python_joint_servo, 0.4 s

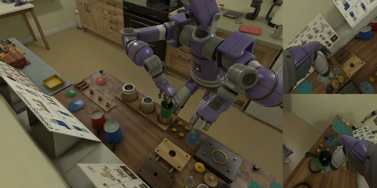R joints 117 24 -91 109 102 -54 -21, 384 91 174, 0 -1 -100, -21 98 -1, 83, tips 15 -2 124, 24 96 125, 6 96 125, -10 40 66. L joints 91 81 -36 120 78 -85 35, 460 340 303, 0 -1 -100, -100 0 0, 75, tips 15 -2 124, 24 -92 126, 6 -91 125, -10 -41 66. Torso joints 415. Base. Camera 865 512 832, -42 -58 -70, -81 59 0
right.servo_j([2.048, 0.411, -1.591, 1.895, 1.781, -0.948, -0.371])
right.gripper.move(0.083)
right.move_thumb(0.015, -0.002, 0.124)
right.move_index(0.024, 0.096, 0.125)
right.move_middle(0.006, 0.096, 0.125)
right.move_ring(-0.010, 0.040, 0.066)
left.servo_j([1.586, 1.413, -0.637, 2.093, 1.368, -1.492, 0.615])
left.gripper.move(0.075)
left.move_thumb(0.015, -0.002, 0.124)
left.move_index(0.024, -0.092, 0.126)
left.move_middle(0.006, -0.091, 0.125)
left.move_ring(-0.010, -0.041, 0.066)
torso.move(0.415)
base.move(0.000, 0.000, 0.000)

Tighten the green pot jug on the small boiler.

right.servo_j([1.931, 0.362, -1.561, 1.774, 1.862, -1.047, -0.712])
right.move_thumb(0.015, -0.003, 0.124)
right.move_middle(0.006, 0.095, 0.125)
left.gripper.move(0.074)
left.move_thumb(0.015, -0.001, 0.124)
left.move_index(0.024, -0.091, 0.126)
left.move_ring(-0.010, -0.041, 0.065)
